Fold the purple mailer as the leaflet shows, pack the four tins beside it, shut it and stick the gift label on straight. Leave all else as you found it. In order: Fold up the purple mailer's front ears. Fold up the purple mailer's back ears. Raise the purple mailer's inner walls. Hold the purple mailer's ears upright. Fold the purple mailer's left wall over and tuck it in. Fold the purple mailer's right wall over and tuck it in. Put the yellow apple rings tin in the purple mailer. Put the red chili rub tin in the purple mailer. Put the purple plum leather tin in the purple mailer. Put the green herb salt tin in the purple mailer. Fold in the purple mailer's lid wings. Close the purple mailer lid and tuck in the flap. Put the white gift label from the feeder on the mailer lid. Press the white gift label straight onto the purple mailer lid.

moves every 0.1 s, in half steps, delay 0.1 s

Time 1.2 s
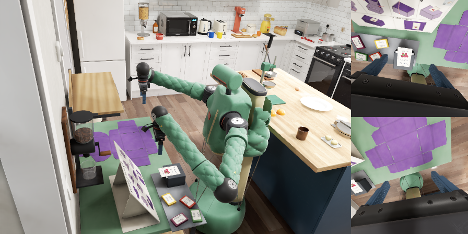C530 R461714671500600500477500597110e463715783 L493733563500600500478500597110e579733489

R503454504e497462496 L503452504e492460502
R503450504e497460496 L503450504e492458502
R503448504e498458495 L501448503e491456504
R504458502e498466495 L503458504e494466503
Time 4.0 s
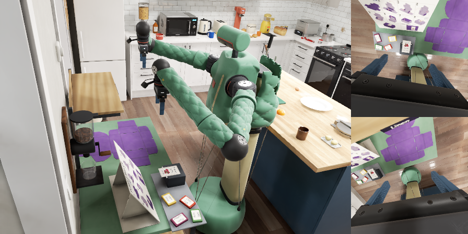C530 R461650670500600500477500597110e463652783 L493669562500600500478500597110e579670489

R503456504e497464494 L503456504e491462504
R503456504e497464494 L501456503e492462502
R503454504e497462494 L501454503e492460502
R503460504e497466496 L503460504e494462503
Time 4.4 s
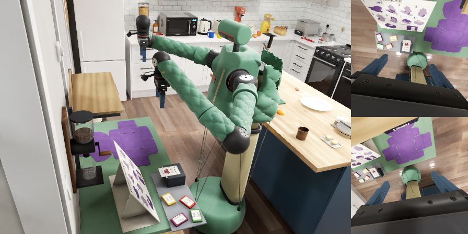C530 R461641670500600500477500597110e463642783 L493660562500600500478500597110e579661489

R503468504e497472496 L503468504e492470502
R503476504e497482494 L503472504e492478502
R503482504e497492494 L503480504e489488503
L501488503
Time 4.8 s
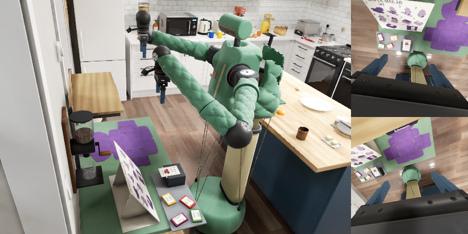C530 R461636670500600500478500597110e463635784 L493655563500600500478500597110e580654489

hold
hold
R503494504
L504494505
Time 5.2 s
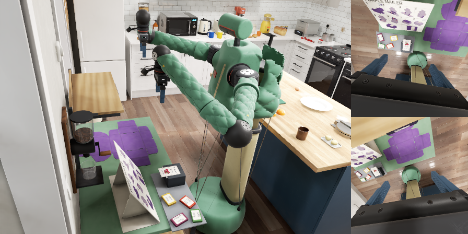C530 R461635670500600500477500597110e463635784 L493654562500600500478500597110e579653489

hold
B501496502
B503485505
B506471511
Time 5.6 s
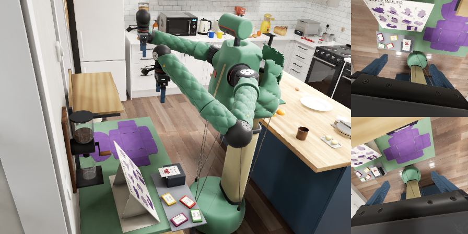C530 R461635670500600500477500597110e463634784 L493654563500600500477500597110e580653489

B509459515
B511452518
B512448519
B511448519
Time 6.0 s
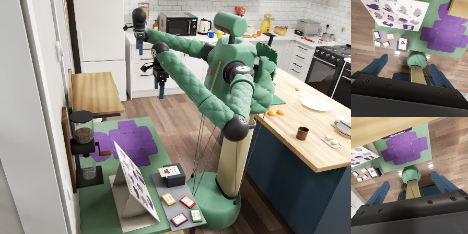C530 R453635681500600500473500596110e453635794 L490654574500600500473500596110e578652502

B509455516
B508464513
B505478508
hold
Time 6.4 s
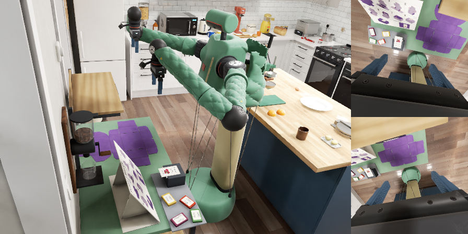C530 R445635689500600500469500595110e439634800 L487654585500600500469500595110e581653517

hold
hold
hold
hold
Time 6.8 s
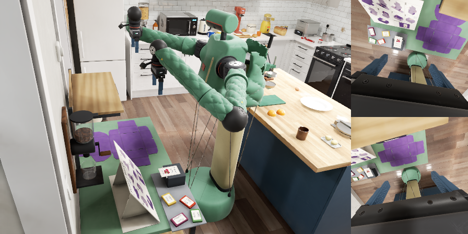C530 R446635688500600500468499595110e438634801 L488654584500600500469500595110e581653519

hold
hold
hold
hold
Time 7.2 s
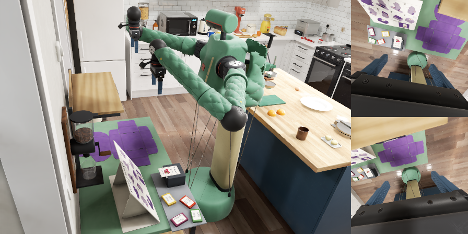C530 R445635689500600500469500595110e438635802 L487654585500600500469500595110e580653519

R506506501496504495500e503498511 L503504504
R508518502490510490492e510492532 L500512509501500503492e498496499
R509530505483518482500e517490552 L498522517504498502500e509488500
R513540505477526472483e517514557 L499530520508498502485e516488500
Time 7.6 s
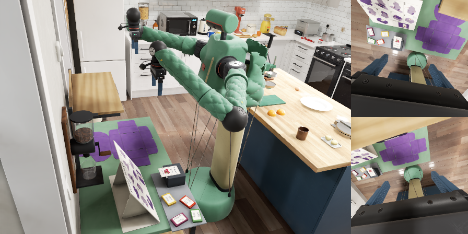C530 R446638688505600496473505596110e439633805 L487656585499600501468499595102e581652519

R518546505471534460500e515554558 L499542524511498501500e511506497
R522550501469540452492e514582555 L499550524511496501492e511516497
R523546499472542447500e518586555 L499554524511496501500e507526499
R523540499474544446492 L501552523511496501491
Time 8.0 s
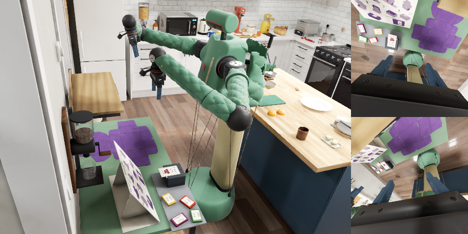C530 R450648688528592473502527596085e443640818 L487665589499600507466492594085e586651518

R522532501480546444500 L503552524512496502500
R520526501483544443491 L503550524511494501492
R517520502485544442500 L503550524511494501500
R512518504487542443492 L503546524511494501492
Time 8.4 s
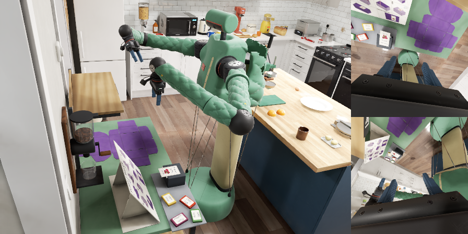C530 R454654688549571450543531585068e449655831 L487677593498599515463485592068e589656518

R509518505491544441500e536554551 L501548523510494503500
R505516503492542439492e536548547 L500550525508494502491
R501516503494540438500e535542541 L500548525509494500500
R499518502496538439491e534542538 L501548523509494500492
